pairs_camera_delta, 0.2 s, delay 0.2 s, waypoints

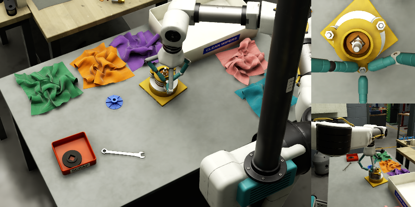R 39 -58 1760, -6 57 82, 89 41 -22, 17, tips 0 -15 166, 13 7 167, -13 8 167. Base. Camera 1468, 6 -57 -82

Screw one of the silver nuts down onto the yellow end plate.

position x=+2 y=-13 z=-19 grip=+1 thumb thumb_x=+0 thumb_y=+0 thumb_z=+0 index index_x=+0 index_y=+0 index_z=+0 middle middle_x=+1 middle_y=-1 middle_z=+0 | base forward=+0 left=+0 turn_left=+0.0
